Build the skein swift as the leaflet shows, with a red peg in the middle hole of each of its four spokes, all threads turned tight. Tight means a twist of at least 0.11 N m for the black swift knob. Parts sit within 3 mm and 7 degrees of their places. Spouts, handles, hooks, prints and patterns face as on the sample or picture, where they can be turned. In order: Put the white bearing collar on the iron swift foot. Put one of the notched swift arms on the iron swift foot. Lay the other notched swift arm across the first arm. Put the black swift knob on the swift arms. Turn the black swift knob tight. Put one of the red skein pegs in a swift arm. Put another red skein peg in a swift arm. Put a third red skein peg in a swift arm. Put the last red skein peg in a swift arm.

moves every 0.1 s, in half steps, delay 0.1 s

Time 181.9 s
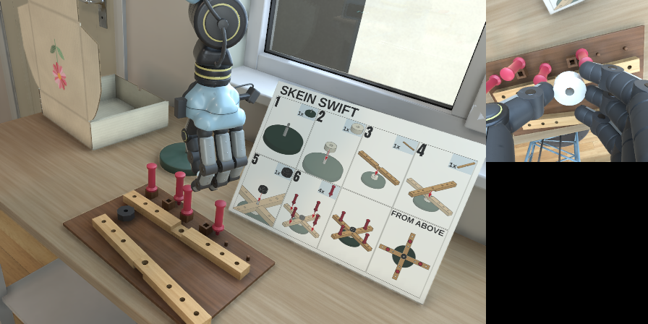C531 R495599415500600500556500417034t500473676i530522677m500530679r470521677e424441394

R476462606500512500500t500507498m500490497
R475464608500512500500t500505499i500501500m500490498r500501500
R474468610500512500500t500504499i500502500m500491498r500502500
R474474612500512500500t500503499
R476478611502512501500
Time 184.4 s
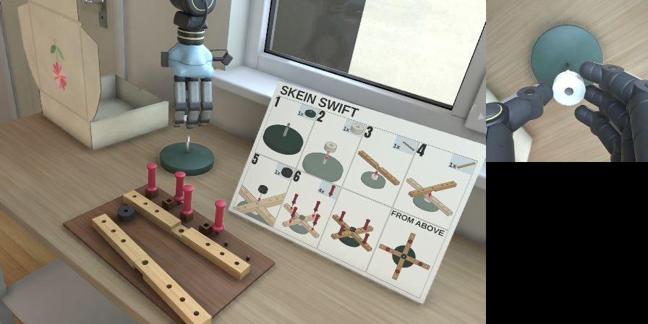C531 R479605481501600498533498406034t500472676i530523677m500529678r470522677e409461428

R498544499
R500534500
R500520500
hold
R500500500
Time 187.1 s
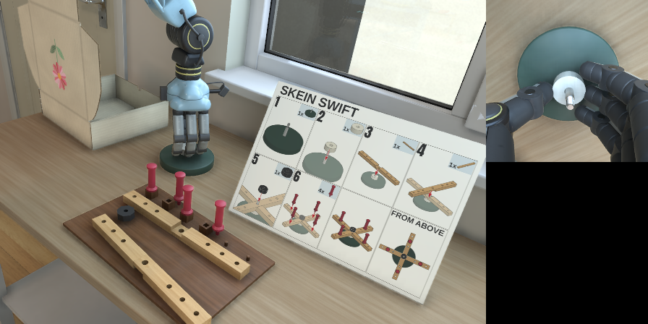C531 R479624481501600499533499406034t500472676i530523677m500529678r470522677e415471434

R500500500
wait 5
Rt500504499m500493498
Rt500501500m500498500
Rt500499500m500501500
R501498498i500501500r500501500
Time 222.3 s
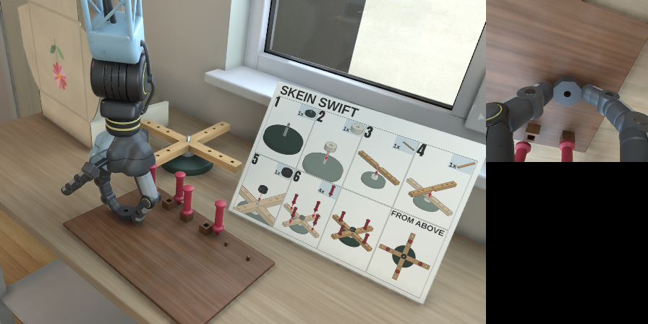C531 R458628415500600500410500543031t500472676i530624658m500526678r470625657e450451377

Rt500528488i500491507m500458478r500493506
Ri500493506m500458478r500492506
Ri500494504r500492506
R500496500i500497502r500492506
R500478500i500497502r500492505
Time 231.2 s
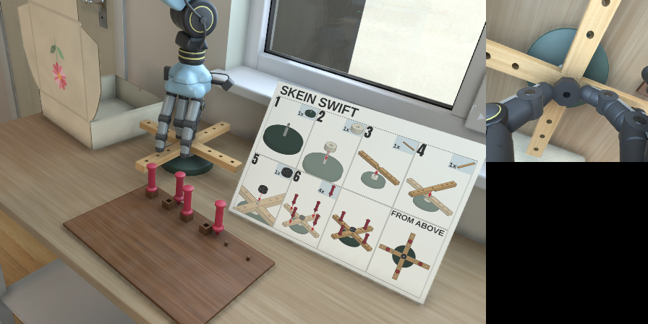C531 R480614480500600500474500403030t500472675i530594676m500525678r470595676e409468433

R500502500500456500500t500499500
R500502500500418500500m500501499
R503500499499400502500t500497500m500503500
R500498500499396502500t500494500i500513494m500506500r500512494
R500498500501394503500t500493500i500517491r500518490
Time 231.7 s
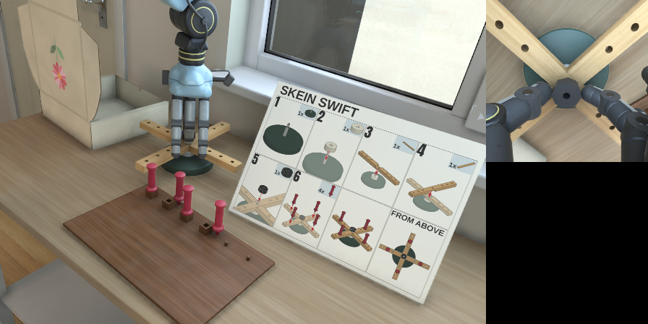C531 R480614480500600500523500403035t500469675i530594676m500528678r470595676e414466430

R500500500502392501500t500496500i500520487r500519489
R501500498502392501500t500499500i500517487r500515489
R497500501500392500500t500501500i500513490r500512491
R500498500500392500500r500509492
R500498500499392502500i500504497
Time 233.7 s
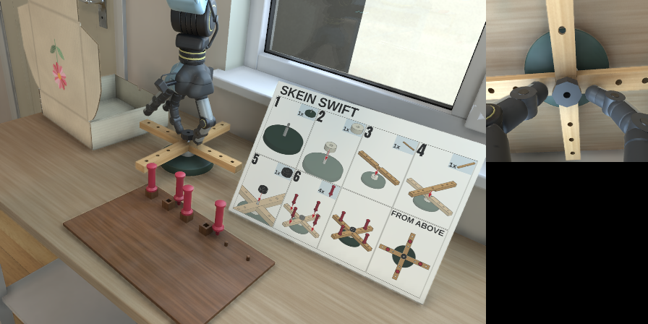C531 R480614480500600500420500560045t500465676i530625657m500533678r470623658e458470396

R500500500500402500500
R500500500500402500500
R500500500502404501500
R500500500502408501500e538530471
R500500500500436500500
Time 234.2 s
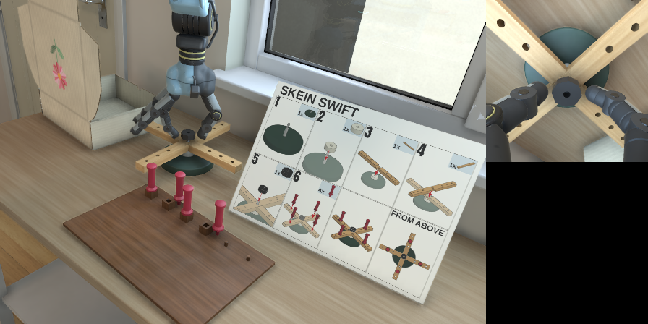C531 R480614480500600500403500476045t500465676i530625657m500533678r470623658e466476389

R500500500500472500500
hold
hold
hold
hold
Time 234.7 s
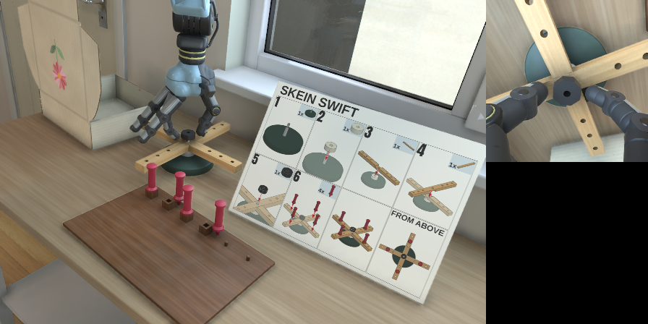C531 R480614480500600500414500449045t500465676i530625657m500533678r470623658e470479387

R501500498500502500500t500502500m500497500
Rt500506500m500495500
R500500500500504500500t500504500
R500500500500506500500t500504500m500495500
R500500500500518500500t500504500m500495500
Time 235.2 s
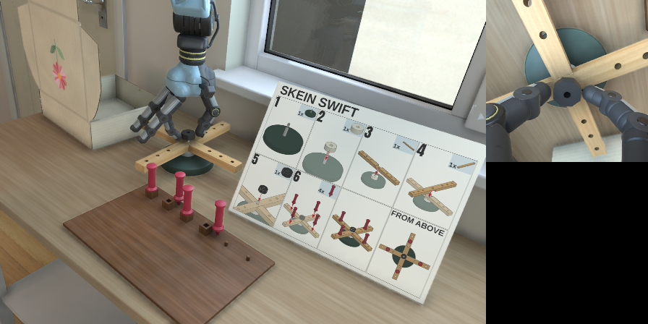C531 R480614480500600500413500451037t500469676i530625657m500529678r470623658e470479387

R500500500500532500500t500504500m500495500
R500500500500558500500t500504500m500501500
R500500500500582500500t500509498i500498502m500485495r500499500
R500498500500596500500t500518493i500494505m500469487r500496503
R498500499498598499500t500524490i500493506m500460481r500493506
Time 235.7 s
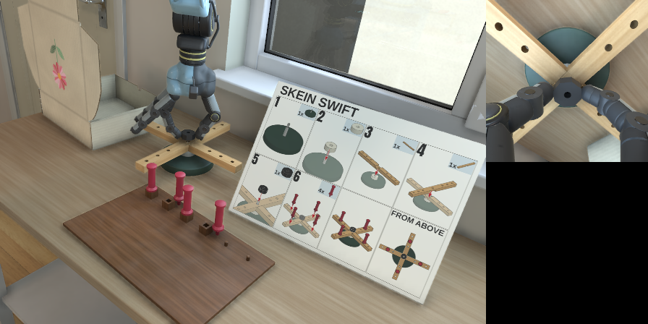C531 R480614480500600501400500497030t500473676i530624658m500526678r470621660e466475390

R500498500498598499500t500521491i500492506m500466484r500493505
R500498500500600500500t500521492i500492506m500467485r500495504e468482524
R500498500500600500500t500520493i500492506m500468487r500495503
R500498500500600500500t500519493i500492505m500469487r500494504
R500498500500602500500i500492505
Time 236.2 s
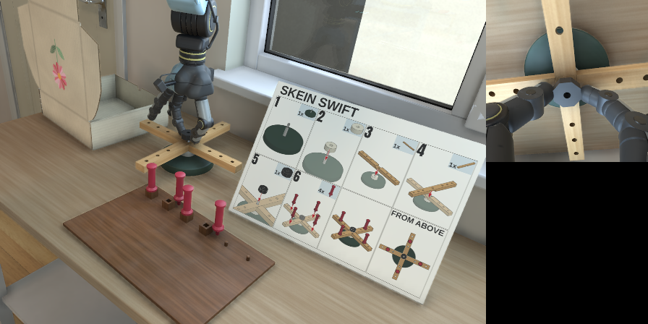C531 R480614480500600500435500576028t500473675i530612667m500525678r470610669e457470397

R498498499500604500500t500518493i500492505m500471488r500494504
R500498500498604499500i500492505
R500498500498606499500t500518494i500492504
R500498500500606500500
R498498499500608500500
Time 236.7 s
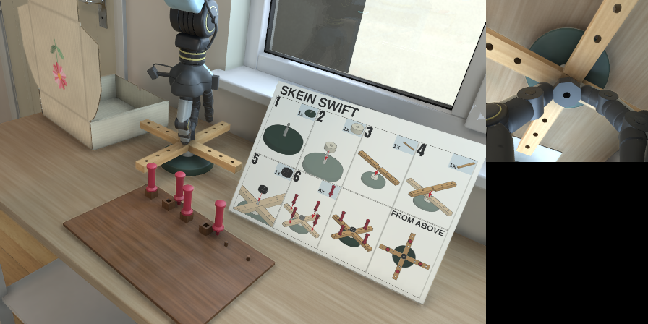C531 R480614480500600500524500597029t500473675i530599674m500525678r470604673e446465406

R498500499500608500500i500496502m500472489r500501499
R498500499498608499500
R500498500498608499500r500500499
R500500500498610499500r500498501
R500500500500610500500t500517494r500496502
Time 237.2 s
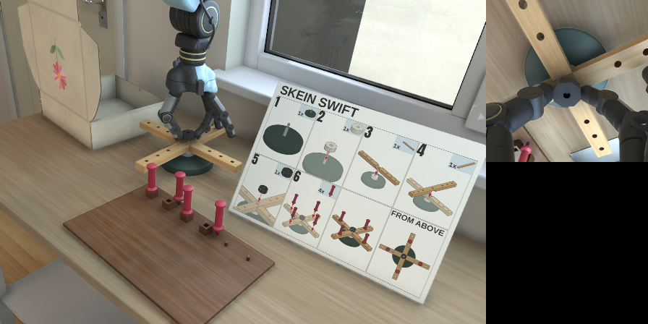C531 R480614480500600500597500526029t500473675i530595677m500525678r470603673e432463416

R500500500501608498500m500473490r500495503
R500500500499608497500
R500500500498608499500e461504530
R500500500500610500500
R500500500500608500500
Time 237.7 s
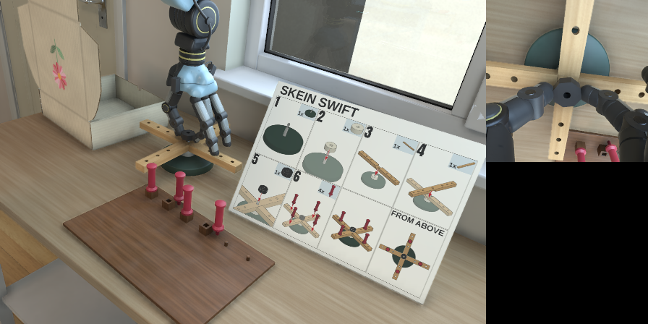C531 R480614480500600500581500442029t500473675i530595677m500525678r470598675e424464423

R500500500501606498500t500516494m500475490
R500500500498604499500
R500500500500604500500m500475491
R500500500500604500500t500516495
R500498500501578498500m500475490
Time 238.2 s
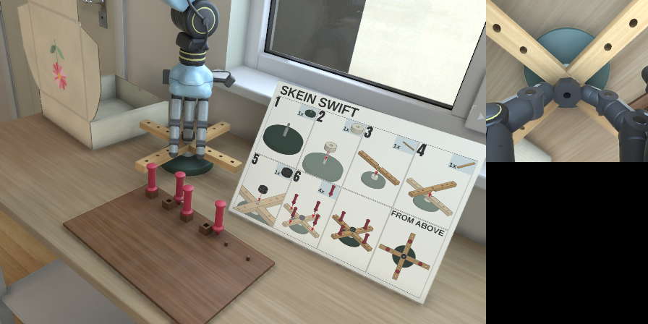C531 R480614480499600500500500400029t500473675i530595677m500525678r470598675e413466431

R500500500499538497500
hold
hold
Rt500514495m500477491
Rt500507498m500488497
R501498498500498500500t500499500m500499500
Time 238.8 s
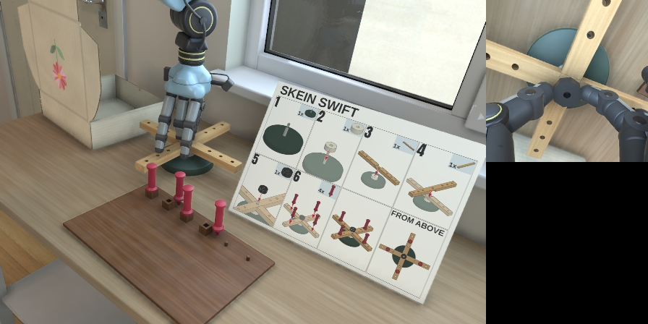C531 R480614481500600500474500404029t500473675i530595677m500525678r470598675e408468434

R501498498500496500500m500501500
R500500500500486500500
R500500500499454502500t500500499m500501500
R500500500499420502500t500499500m500501500
R501500498502400501500t500495500i500504498m500505500r500503498
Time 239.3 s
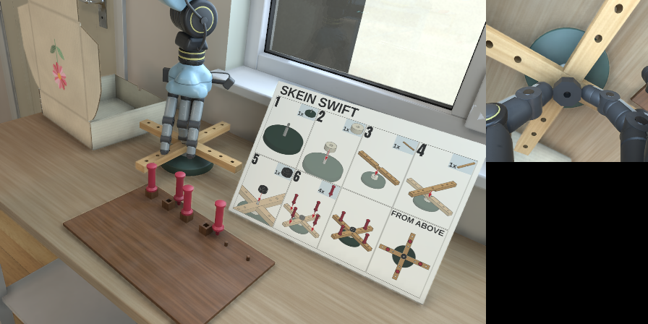C531 R480614481500600499496499400034t500471675i530595677m500528678r470598675e410467433

R500500500502392501500t500493500i500517491m500507499r500514491
R500498500502392501500t500495500i500520488m500505499r500520487
R500498500499392502500i500520487m500502500r500519487
R500498500499392502500i500513490r500513490
R500498500500392500500i500510492r500508494
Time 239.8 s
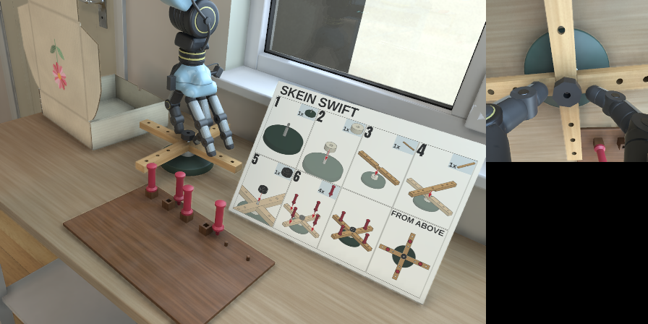C531 R480614480500600500585500447045t500465676i530618663m500533678r470619661e423464423

R501500498502392501500i500506495r500505496
R501500498501392503500
R501500498499394502500i500502498r500501499
R500500500500394500500
R497498501500392500500
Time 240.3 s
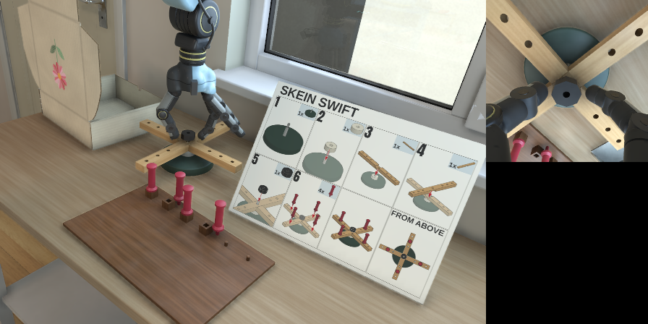C531 R480614480500600500595500531045t500465676i530624658m500533678r470624658e432463416

R500498500501392503500r500502498
R501500498501392503500e552508462
R501500498500394500500
R500498500500394500500
R500500500500396500500
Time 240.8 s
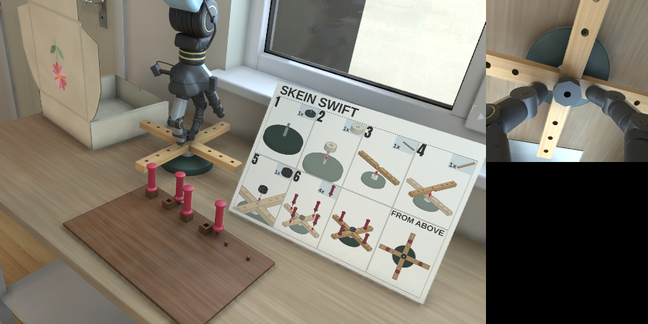C531 R480614480501600500519500598045t500465676i530624657m500533678r470622659e445464406

R503500499499396502500
R501500498499398502500
R500500500502398501500
R500500500502398501500
R500500500500398500500e545524463
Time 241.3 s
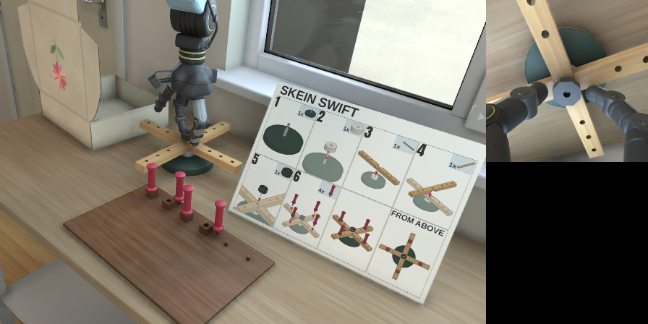C531 R480614480500600500440500580045t500465676i530624657m500533678r470622659e453468400

R500500500500398500500
R500500500500400500500
R500500500502414501500
R500500500500450500500
R500500500500482500500
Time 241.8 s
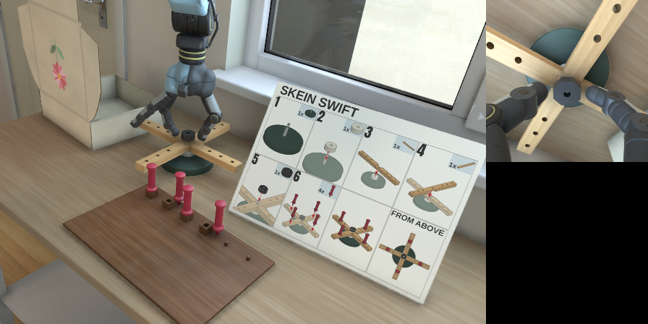C531 R480614480500600500400500506045t500465676i530624657m500533678r470622659e464474391

hold
hold
Rt500502500m500497500r500502498
R499500502500504500500t500505500m500495500
Rt500509500m500495500
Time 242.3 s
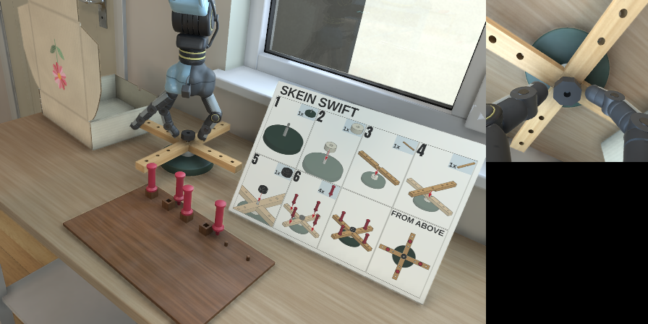C531 R480614480500600500400500505043t500465676i530624657m500532678r470622659e464474391

R500500500500506500500t500504500m500495500
R501500498500518500500t500504500m500495500
R498500499500534500500m500496499
R498500499500562500500t500513496i500495504m500480493r500500499
R500500500500586500500t500523491i500493506m500466484r500497503
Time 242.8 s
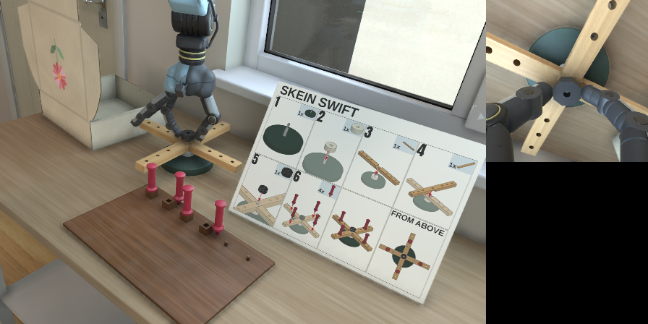C531 R480614481500600500405500531031t500471676i530624658m500525678r470621661e461472394

R500498500500598500500t500526489i500492506m500463482r500493505
R500498500500600500500t500525490i500492506m500464483r500493505
R498498499500602500500i500492506m500465484r500493505
R498498499500604500500t500524491i500492505r500492505
R498498499500604500500i500492505m500465485r500492505
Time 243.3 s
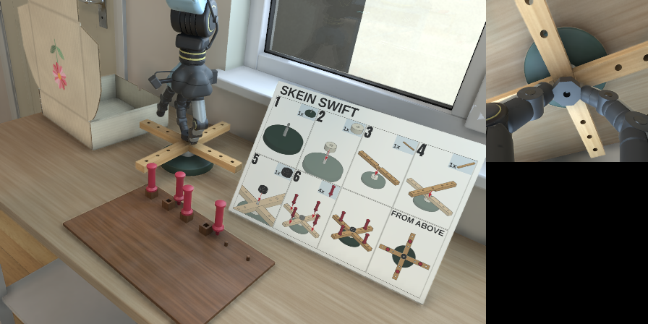C531 R480614480500600500457500590028t500473675i530613666m500524677r470611668e454468400

R498498499500604500500i500492505m500466485r500492505
R498498499500604500500t500523491i500492505r500492504
R498498499498606499500i500492504r500494503
R497498501498606499500t500522492i500491504m500467486r500496502e462492529
R497498501500608500500i500493504r500495502
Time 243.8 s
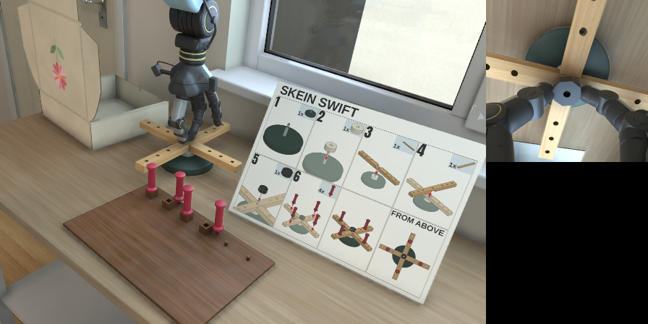C531 R480614480500600500548500588028t500473675i530600673m500524677r470600674e443464408

R498498499500610500500
R497498501500610500500
R499498502500610500500t500521492m500468486r500498501
R499498502500610500500
R499500502498610499500m500469487
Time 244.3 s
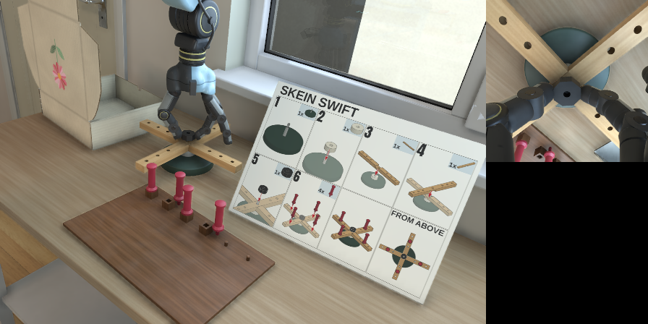C531 R480614480500600500600500499028t500473675i530595677m500525677r470595676e430463417

R499498502498610499500
R500498500500610500500
R500498500500608500500
R500498500501606498500
R500500500499604497500
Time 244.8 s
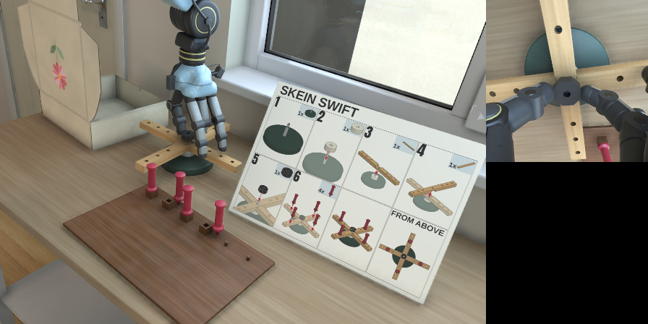C531 R480614480499600500563500422028t500473675i530595677m500525677r470594676e421464424

R500498500500604500500
R502500501500606500500
R503498499500598500500
R501498498499562497500
R501498498500524500500
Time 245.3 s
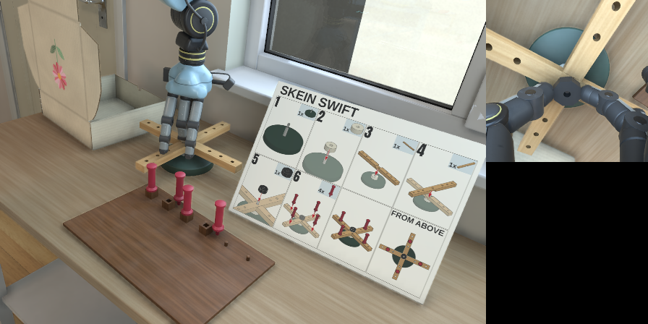C531 R480614481500600500478500402028t500473675i530595677m500525677r470594677e410467433

R501498498500504500500
hold
hold
Rt500515495m500477492
R501498498500496500500t500505499m500492498
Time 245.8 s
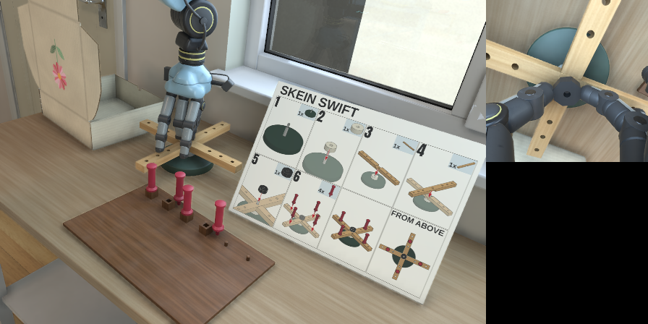C531 R480614481500600500473500404028t500473675i530595677m500525677r470594677e409468434

R501498498500494500500t500499500m500500501
R501500498500486500500m500501500
R501500498500456500500t500500499
R500500500500420500500t500500499m500501499
R500500500500400500500t500498499m500502499
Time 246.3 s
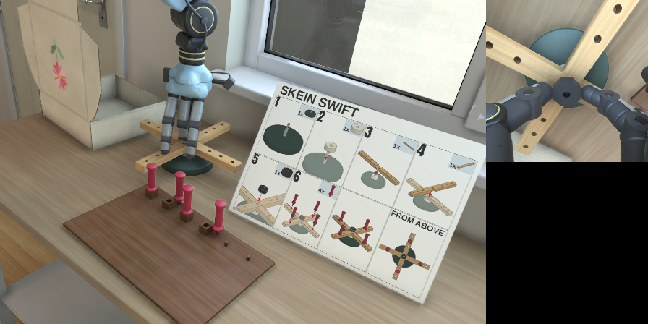C531 R480614480500600500495500400033t500471675i530595677m500527678r470594677e410467433

R500500500500394500500t500495500i500510495m500506500r500510495
R500498500501392503500t500494500i500517491m500506500r500519490
R500498500501392503500t500496501i500517490m500504501r500523486
R500500500500392500500i500515490
R498500499500392500500i500511492r500511492
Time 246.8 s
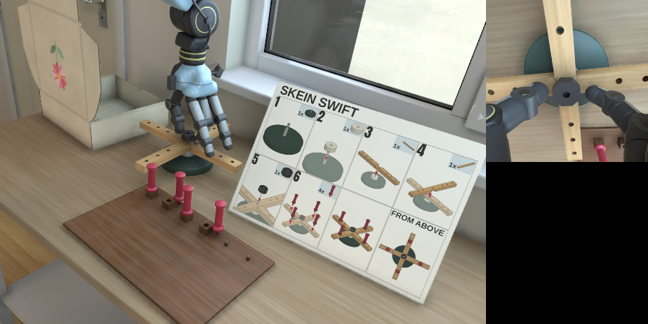C531 R480614480500600500584500446045t500465676i530613667m500533678r470616664e423464423

R500498500499394502500i500511491r500508493
R503498499501394503500
R500500500501394503500r500504497
R498500499500392500500i500505496r500503497e550500463
R500500500500394500500r500504496
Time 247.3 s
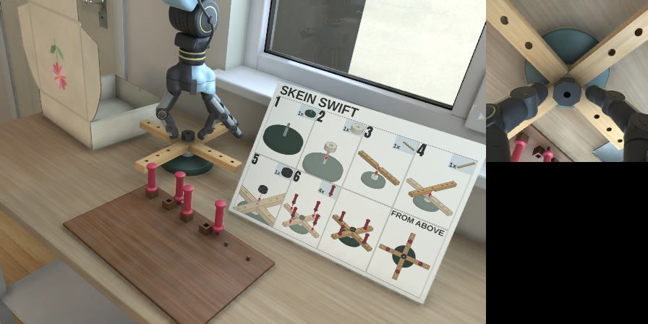C531 R480614481500600500596500530045t500465676i530621660m500533678r470622659e432463417

R500500500501394503500i500503497r500502498
R500500500501394503500
R501498498500394500500
R500498500500394500500
R500500500500392500500
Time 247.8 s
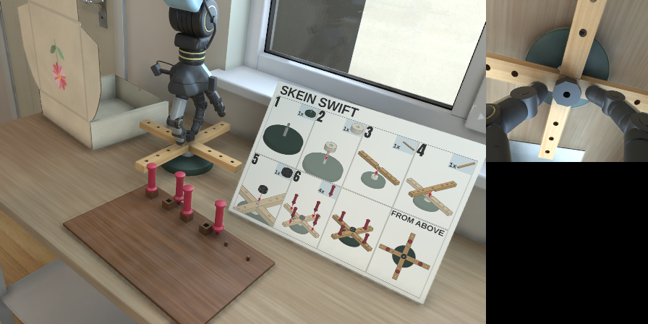C531 R480614481501600500521500598045t500465676i530625657m500533678r470625657e445465406

R502502501501394503500
R501500498499396502500
R500500500500398500500
R500500500502398501500
R500500500502398501500
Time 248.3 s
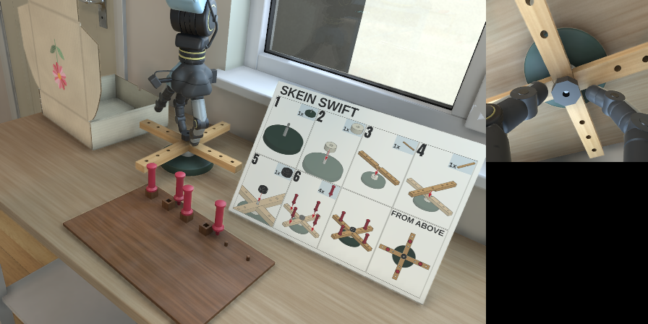C531 R480614481500600500433500574045t500465676i530625657m500533678r470625657e456469398

R503498499500398500500
R498500499500400500500
R500500500500418500500
R500500500500454500500
hold
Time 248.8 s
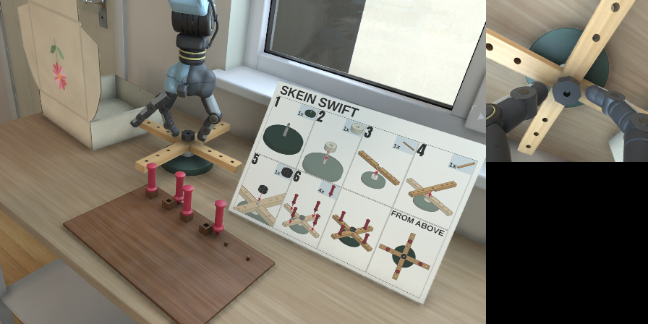C531 R480614480500600500401500511045t500465676i530625657m500533678r470625657e463473392

hold
hold
R501500498t500503500m500496500
R501500498500502500500t500505500m500494500
R501500498500504500500
R500498500500508500500t500505500m500494500
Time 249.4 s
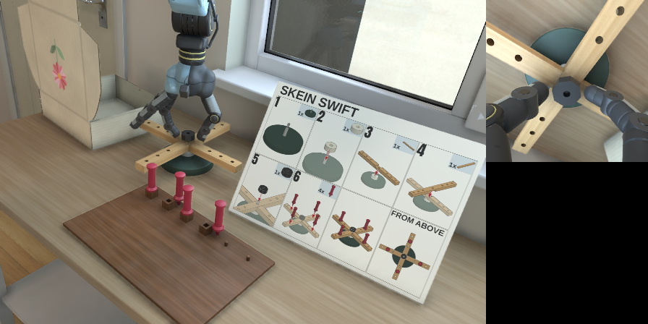C531 R480614480500600500400500509040t500467676i530625657m500530678r470625657e463474392

R499500502500518500500t500505500m500495500
R500500500500532500500t500505500m500499500
R500500500500560500500t500505499i500499501m500491497r500499501e483490511
R501500498500586500500t500514495i500493506m500476490r500493506
R500500500500598500500t500521492m500465484
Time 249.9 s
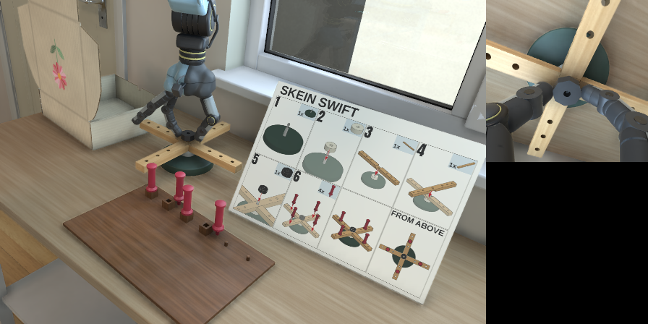C531 R480614480500600500409500541031t500472676i530624657m500526678r470624657e460471395

R500500500500600500500t500519493i500492506m500468487r500492506
R500498500500600500500t500519493i500492506r500492506
R500498500500602500500i500492506m500470488r500492506
R498500499500604500500t500518493i500492505m500471488r500492505
R500500500500604500500t500518494i500492505m500472489r500492505
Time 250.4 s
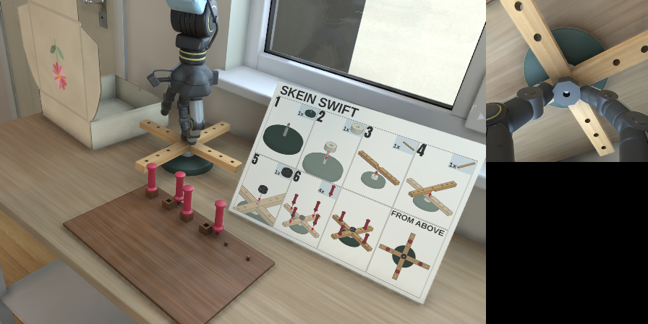C531 R480614480500600500467500595029t500472675i530613666m500524678r470613666e452467401

R500498500498604499500t500517494i500492505r500492505
R500500500498604499500i500492505m500473489r500492505
R498500499500606500500i500492505r500492505
R498498499500606500500t500516494i500493503r500493504
R500500500498608499500
